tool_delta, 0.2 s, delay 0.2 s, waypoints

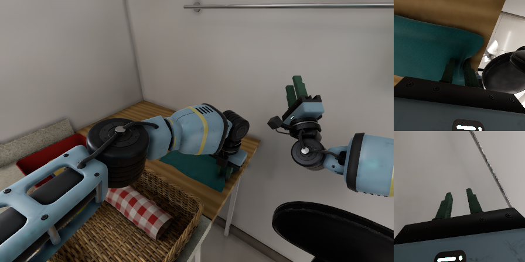R 279 180 491, 2 -53 85, -2 -85 -53, 33. L 96 480 422, -3 100 2, 81 4 -59, 22. Base. Head 10 35. Camera 1393, 0 57 82, 100 0 0

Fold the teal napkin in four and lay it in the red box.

L500493502499500500486 B500500500 E500499
